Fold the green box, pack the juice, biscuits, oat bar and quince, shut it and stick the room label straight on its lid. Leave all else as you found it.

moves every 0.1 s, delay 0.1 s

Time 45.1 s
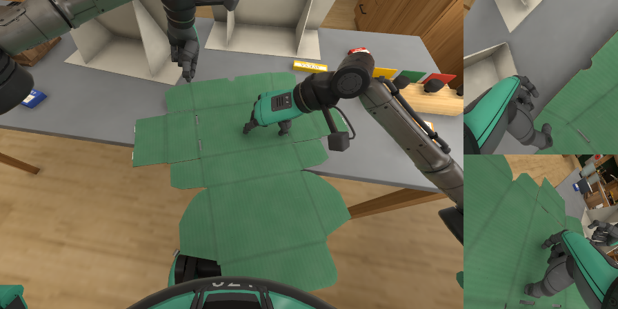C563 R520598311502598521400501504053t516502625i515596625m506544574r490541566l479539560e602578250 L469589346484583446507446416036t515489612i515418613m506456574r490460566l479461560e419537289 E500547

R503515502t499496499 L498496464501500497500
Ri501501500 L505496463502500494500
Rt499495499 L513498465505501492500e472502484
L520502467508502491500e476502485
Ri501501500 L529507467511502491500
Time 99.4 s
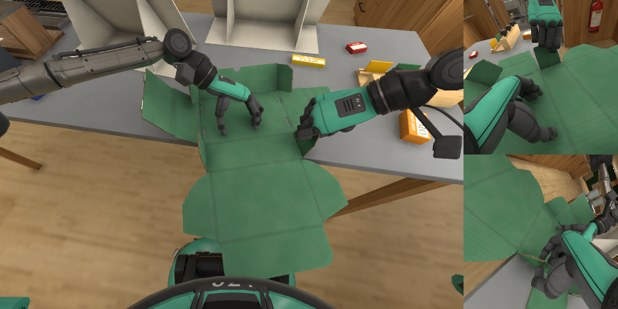C563 R545590301496597525401500485002t517533606i519556608m506543574r490540566l478539560e624548233 L505597313513592462401508485067t519495624i521412626m504413625r490411621l473409609e407545282 E500547

Ri501495499
Rt500503500
Rt500499500i500499500
Rt501506496i501492495m500500499r500500499l501501499
Rt502515490i503485489m500500497r500500497l501500497
Rt503521486i505480484l501500497
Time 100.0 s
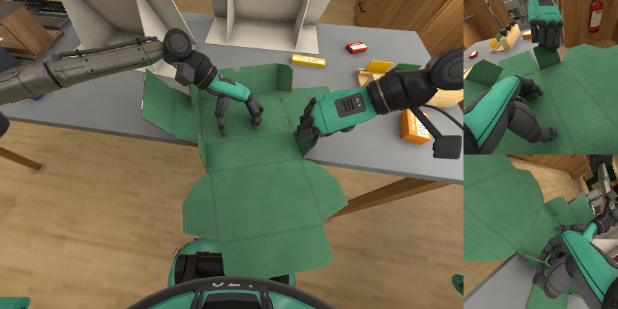C563 R545590301496597525401500485000t518536606i519552608m506543573r490540565l479539559e624548234 L505597313513591462401508485067t519495624i521412626m504413625r490411621l473409609e407545282 E500547

Rm500500497r500500497l501500497
Rt503521486i505480484m500500497r500500497l501500497
Rm500500497r500500497
Rm500500497r500500497l500500498
Ri505479484m500500497r500500497l500500498
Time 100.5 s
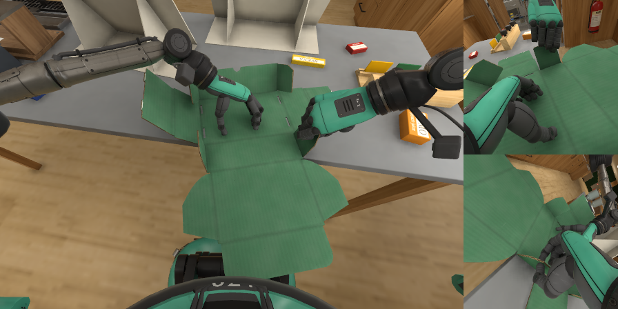C563 R545590301495597525401499485000t518538606i519552608m507543568r491540560l479539554e624548234 L505597313513591462401508485067t519494624i521412626m504413625r490411621l473409609e407545282 E500547

hold
Rm500500497r499501498l500501498
hold
hold
Ri505479483m500501498r500501499l500501499
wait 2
R501496508498504499500r500502499l500501500
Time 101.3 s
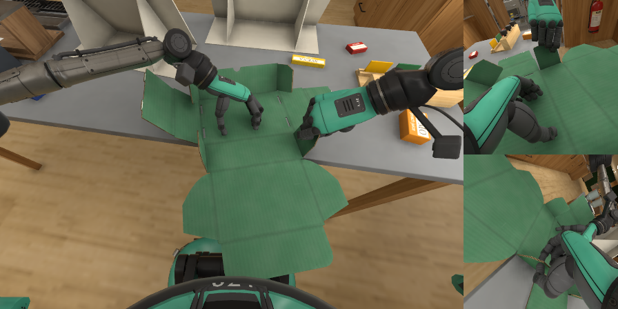C563 R545590301495597525401499484000t518537606i519552608m507544563r490541557l478541551e624548234 L505597313513591462401508485067t519494624i521412626m504413625r490411621l473409609e407545282 E500547

R500491516497507499500
R499489521497508499500
R499491523497508499500
R498493525497508500500
R498495526498508501500 L499518495498500500500t496500500
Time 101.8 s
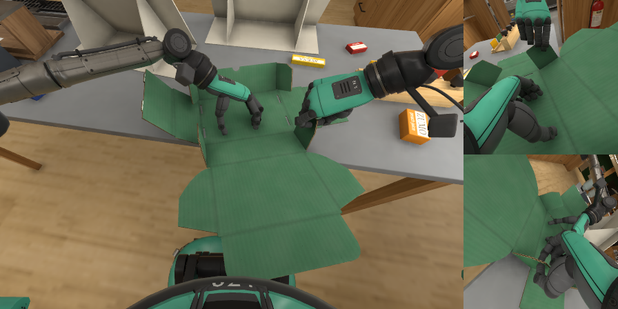C563 R544586309498598519400499496000t517537606i519552608m507544563r490543556l478542551e620555241 L505597313514592462402508485066t519493624i521412626m504413625r489410621l473409609e407545282 E500547

R498498526500507502500
R499501526503506502500
R498504525505506502500
R498507524507505502500
R498510523508504503500e498504500
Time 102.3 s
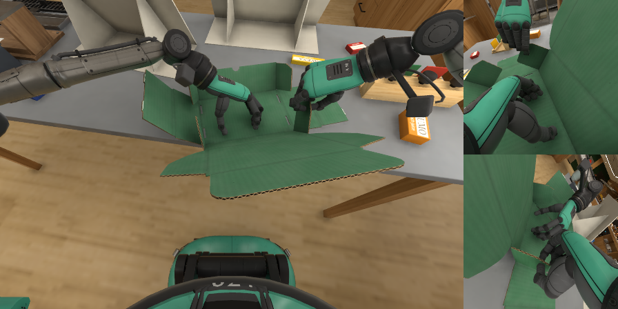C563 R542586320495597524400494505000t517537606i519551608m507544563r490543556l478542551e617559246 L505597313514592463402508484066t519494624i521412626m504413625r489410621l473409609e407545282 E500547

R498512522508504503500
R499514521507503502500
R498515519506502501500
R499511513
hold
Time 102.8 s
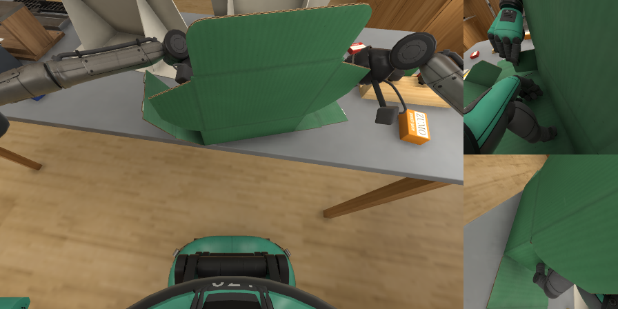C563 R541592328493594534401490509000t518537606i519551608m507544563r490543556l478542551e616562246 L505597313514592463402508484066t519493624i521412626m504413625r489410621l473409609e407545282 E500547

R501502504501500500500
hold
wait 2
R501504504
R501505504
R500506503
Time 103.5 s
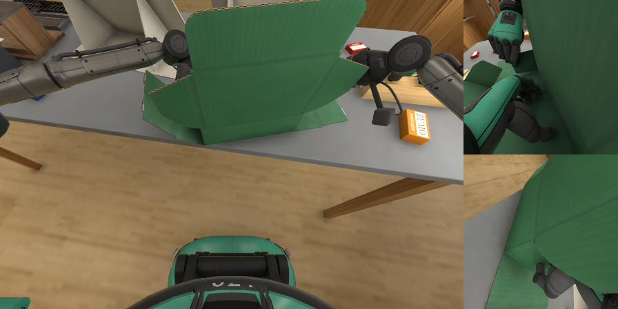C563 R541592329493594534401489508000t518537606i519551608m507545563r490543556l478542551e615562246 L505597313514592463402508484066t519493624i521412626m504413625r489410621l473409609e407546282 E500547

R500506503 L499519495
hold
hold
L489492501502499501500t496495501i500507500m500505501r499513501l500507501
R501507502 L478482501506497502500t497486500i500511500m500508500l500511501
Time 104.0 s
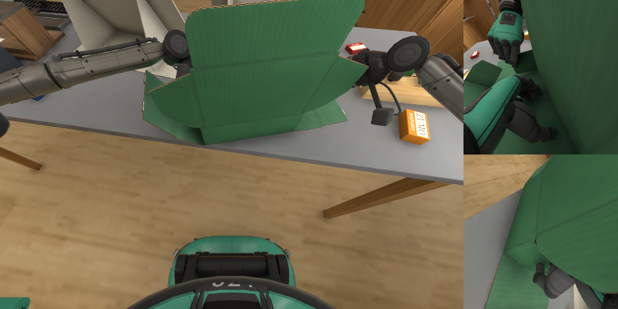C563 R541592329493594534401489508000t518537606i519551608m507545563r490543556l478542551e615562246 L505597313513592463402508484065t519493624i521413626m504413625r489410621l473410609e407546282 E500547

L472468505509495501500t500477498i500515499m500510499r499511500
R500505500 L471463505509496501500t502472494i500516497m500510498r500504500l500506499e474477483
L472462512510497503500t499503500i500501500m500501500l500499500
L481478510507498504500t498510502i500497501m500502501r500502500l500502500
R500507501 Lm500501501r500502500l500502500
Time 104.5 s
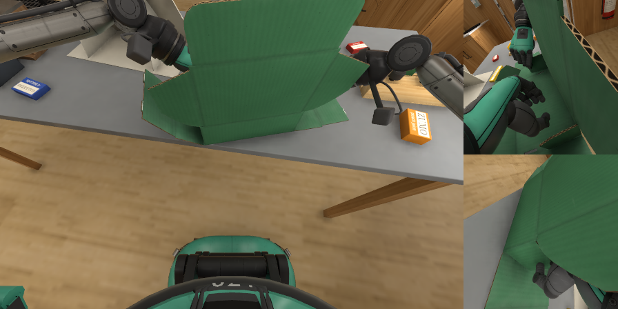C563 R541592329493594534401489508000t518537606i519551608m506545562r490543556l478542551e615562246 L490580317511597480402506479037t515477623i521427625m504423625r488424622l472420610e394535273 E500547

L500501501
hold
L500500501500500500500
L496493504503500501500
L492484509506499502500
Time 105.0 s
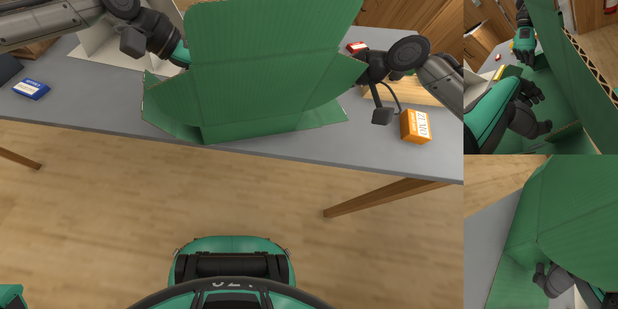C563 R541592329493594534401489508000t518537606i519551608m506545562r490543556l478542551e615562246 L489580317510598481402506479040t515481624i521426625m504426625r488425622l473423609e394535273 E500547

L484479518510499505500
L475481526513500509500
L469483531515500512500
L468485532515500513500
L476490524511500510500
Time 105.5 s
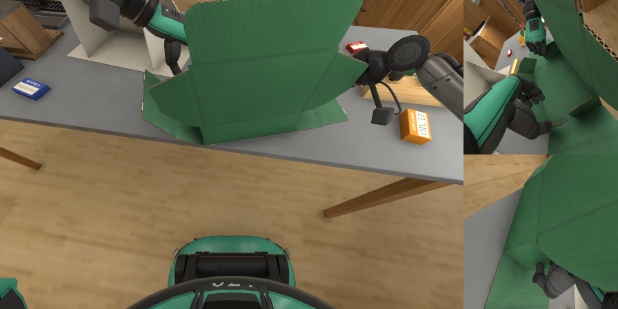C563 R541592329493594534401489508000t518537606i519551608m506545562r490543556l478542551e615562246 L476570331495600505402496478040t515481624i521426625m504426625r488425622l473423609e392528271 E500547

R501507500 L489496511e500492499
Le499496499
hold
hold
hold
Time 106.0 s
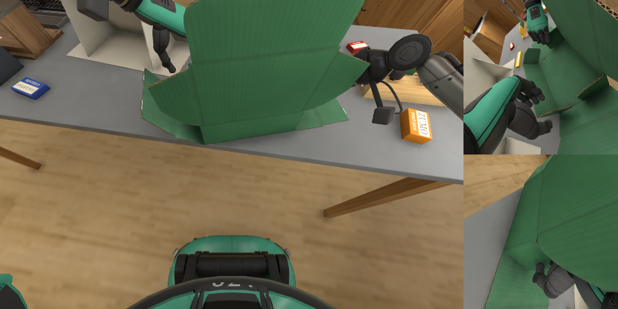C563 R541592329493594534401489509000t518537606i519551608m506545562r490543556l478542551e615562246 L473569334491599509403493478040t515481624i521426625m504426625r488425622l473423609e392526271 E500547

hold
R500506500
L501501501
hold
L501501501
R501507500
hold
L500504501t500496500i500504500m500503500r500504500l500504500
